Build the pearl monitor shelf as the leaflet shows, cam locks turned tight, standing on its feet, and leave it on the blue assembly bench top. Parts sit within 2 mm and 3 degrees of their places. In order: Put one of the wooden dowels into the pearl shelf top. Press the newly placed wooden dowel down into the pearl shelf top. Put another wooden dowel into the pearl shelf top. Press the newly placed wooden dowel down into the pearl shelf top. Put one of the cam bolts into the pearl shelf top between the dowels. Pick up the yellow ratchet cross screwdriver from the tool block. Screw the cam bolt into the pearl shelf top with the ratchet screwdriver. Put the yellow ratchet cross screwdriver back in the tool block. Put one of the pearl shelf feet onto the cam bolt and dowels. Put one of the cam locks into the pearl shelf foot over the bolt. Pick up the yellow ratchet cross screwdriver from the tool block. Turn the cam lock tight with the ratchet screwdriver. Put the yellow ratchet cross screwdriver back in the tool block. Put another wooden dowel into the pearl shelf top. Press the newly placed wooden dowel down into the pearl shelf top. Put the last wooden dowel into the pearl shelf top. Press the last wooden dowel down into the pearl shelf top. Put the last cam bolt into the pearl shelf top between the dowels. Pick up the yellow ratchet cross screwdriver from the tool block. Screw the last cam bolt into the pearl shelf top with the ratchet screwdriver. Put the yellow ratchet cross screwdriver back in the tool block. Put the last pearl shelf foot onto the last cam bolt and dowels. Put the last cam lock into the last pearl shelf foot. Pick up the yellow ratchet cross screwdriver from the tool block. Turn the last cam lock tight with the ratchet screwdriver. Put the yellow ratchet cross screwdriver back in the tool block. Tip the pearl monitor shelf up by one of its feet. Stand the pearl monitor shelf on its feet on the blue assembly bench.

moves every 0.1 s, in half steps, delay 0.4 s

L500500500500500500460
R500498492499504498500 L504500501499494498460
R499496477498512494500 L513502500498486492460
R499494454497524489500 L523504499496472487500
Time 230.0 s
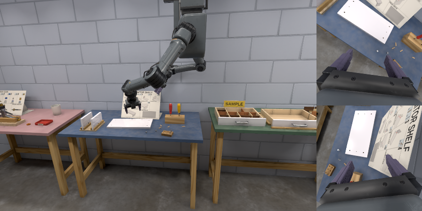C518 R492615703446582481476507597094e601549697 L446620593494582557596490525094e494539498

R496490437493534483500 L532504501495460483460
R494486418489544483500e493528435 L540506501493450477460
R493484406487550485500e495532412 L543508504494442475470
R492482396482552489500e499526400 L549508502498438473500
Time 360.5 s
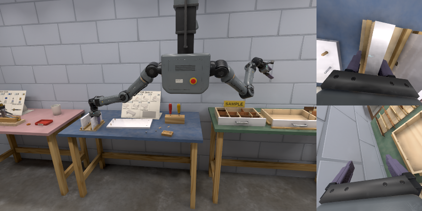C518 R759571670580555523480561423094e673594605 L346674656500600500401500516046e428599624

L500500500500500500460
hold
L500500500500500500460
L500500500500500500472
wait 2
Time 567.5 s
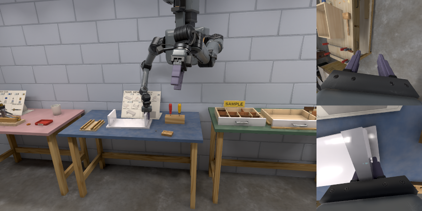C518 R468670665500600500599500489022e471548724 L514536422479587454525550583050e568519520

hold
R508526506508498498500
R509528503494498500500
R509530503484498503500
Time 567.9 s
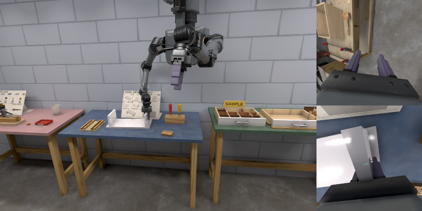C518 R468671665500600503599500489022e471550723 L514536422479587454525550583050e568519520

R509528502478500502500
R509526503480498502500
hold
R509528503488500502500
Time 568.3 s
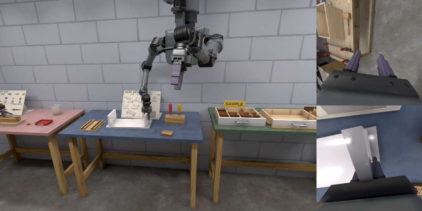C518 R468671665500600501599500488022e471549723 L514536421479586454525550583050e568518520

R510526505504500499500
R511526507514500498500
R509526508520500498500
R509526508522500498500
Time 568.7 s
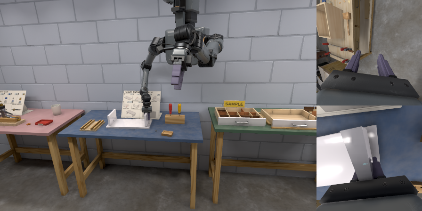C518 R468671664499600498599500489022e470548723 L514536421479586454525550583050e568519520

R509528510
R509530510512500498500
R511532507498500501500
R510532505486500502500
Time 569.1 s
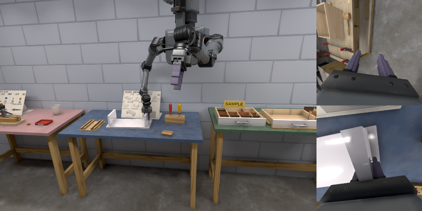C518 R468672664500600501599500488022e471550723 L514536422479587454525550583050e568518520

R509532503480500502500
R509530503478500502500
hold
R509528503488500502500
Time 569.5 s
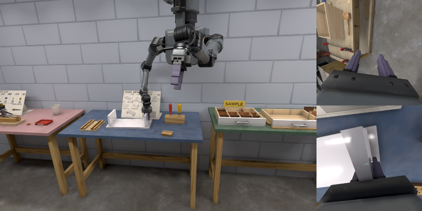C518 R468672664500600500599500488022e471549723 L514536421479586454525550583050e568518520

R510528505504500499500
R511528507514500498500
R509526510520500498500
R509526510522500498500
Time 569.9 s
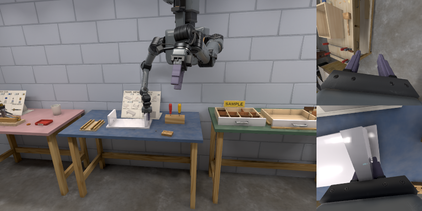C518 R468672664499600498599500488022e470548723 L514535421479586454525550583050e568519520

R509528510
R509530510514500498500
R511534507498500501500
R511534507486500502500
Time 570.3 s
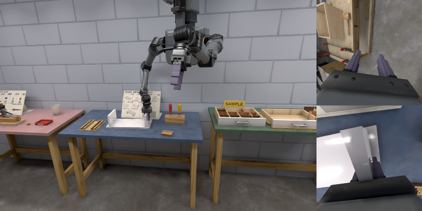C518 R468672664500600501599500488022e471550722 L514536422479587454525550583050e568518520

R510532505480500502500
R510530505478498502500
hold
R510528505487500500500
